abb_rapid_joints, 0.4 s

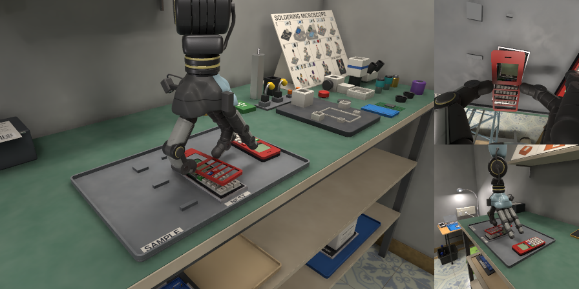R joints 44 72 0 109 12 -1 49, 437 -359 44, 0 0 -100, -25 -97 0, 49, tips 0 -37 159, 30 118 162, 0 35 161, -30 118 163. Torso joints 851. Camera 170 102 345, 41 -80 -44, -89 -46 0
MoveAbsJ [43.8,72.2,0.3,109.1,12.1,-1.2,48.9], vmax, fine, tool0;
g_MoveTo 48.9;
Set_thumb [0.0,-37.3,159.3];
Set_index [30.3,117.8,162.4];
Set_middle [0.0,34.9,160.8];
Set_ring [-30.3,117.7,163.1];
Set_torso [851.4];

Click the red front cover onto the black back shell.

MoveAbsJ [44.5,73.3,0.4,108.2,14.9,-1.4,51.4], vmax, fine, tool0;
g_MoveTo 46.4;
Set_thumb [0.0,-36.3,159.1];
Set_index [30.3,118.0,162.0];
Set_middle [0.0,32.9,160.6];
Set_ring [-30.3,120.8,160.3];
